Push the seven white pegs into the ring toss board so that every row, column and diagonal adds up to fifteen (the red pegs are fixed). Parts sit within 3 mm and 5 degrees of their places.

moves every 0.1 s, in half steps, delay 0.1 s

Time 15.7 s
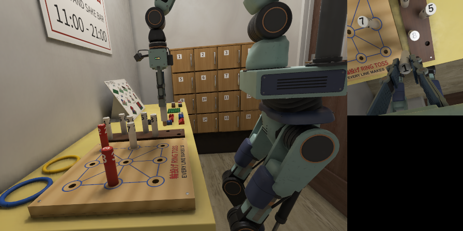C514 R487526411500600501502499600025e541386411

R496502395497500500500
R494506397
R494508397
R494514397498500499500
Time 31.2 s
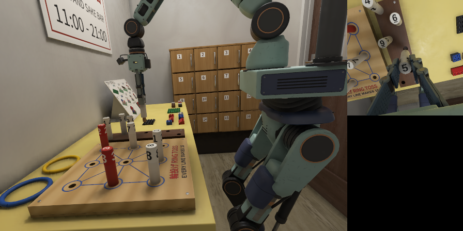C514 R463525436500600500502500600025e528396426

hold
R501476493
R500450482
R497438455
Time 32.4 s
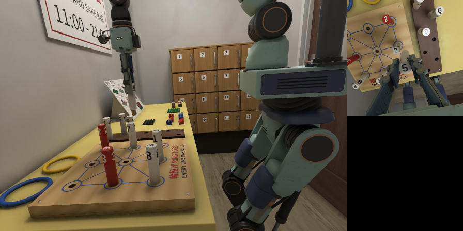C514 R460510397500600501502499600025e532391408

R492514403
R492532408497500500500
R492552418
R493572438
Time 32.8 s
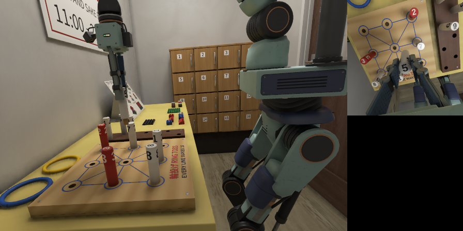C514 R458513379500600501502499600025e527394402

R496582459
R499574480
R501554493
R501528498
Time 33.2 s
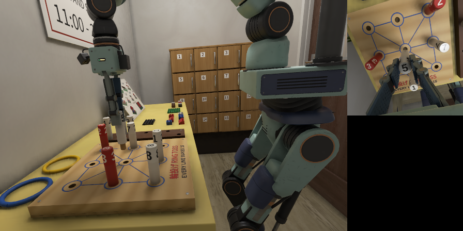C514 R457530369500600500502500600025e518402396

hold
hold
hold
hold
R500516503
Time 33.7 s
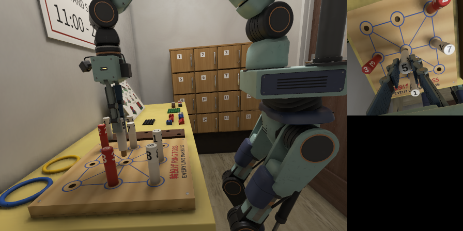C514 R457533369500600500502500600025e517404395

R500530503
R502534501
R500528500
R500530500
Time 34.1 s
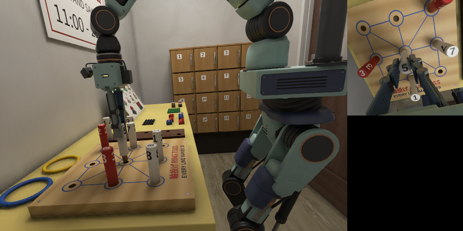C514 R457538369500600500502500600025e515406395

R500530500
R500528500
R500522500
R499516502
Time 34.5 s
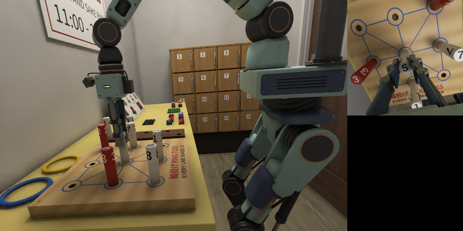C514 R457544369500600500502500600025e512410393

hold
hold
hold
R500508500500500500511
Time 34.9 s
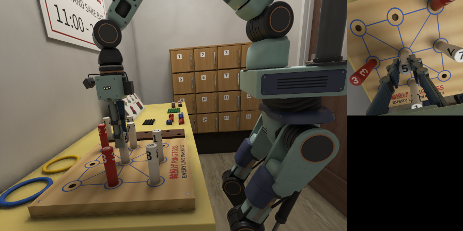C514 R457545369500600500502500600025e512410393

R500504500500500500531
R499500502
R500496500500500500500
R500498500
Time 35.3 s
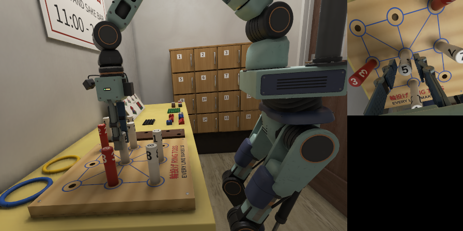C514 R457545369500600500502500600055e512410393

R500496500
R500470503
R500442503
R498420514
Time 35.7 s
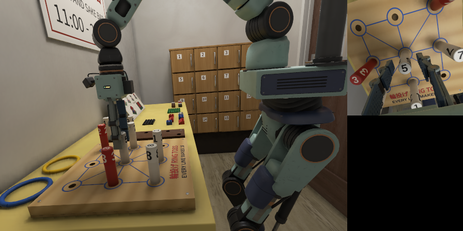C514 R457541370500600500502500600056e515407394

R496414531
R493440563
R489478591e509488553
R486500607e498500557
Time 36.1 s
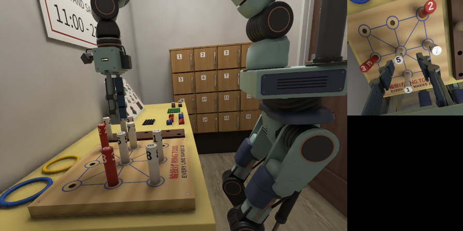C514 R456526379499600500502500600056e520400403

R486502607e499502552
R486502607e498502548
R484504606e496506547
R486510604e495510549
